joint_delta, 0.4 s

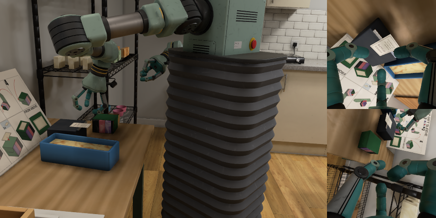R joints 41 30 -59 123 85 -63 45, 380 73 998, 5 85 -52, 70 33 63, 10, tips 0 0 147, 16 10 108, -17 9 108. L joints 52 76 -79 136 76 -99 126, 352 389 915, 25 20 -95, -82 -48 -32, 48, tips 0 32 133, 28 -16 132, -28 -16 133. Torso joints 450. Base. Camera -595 983 1258, 65 -70 -29, -73 -69 4

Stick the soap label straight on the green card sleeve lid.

R500500500500500500500501i500500500m500500500 L465510492508425516588501t500500500i500500500m500500499 B500500500
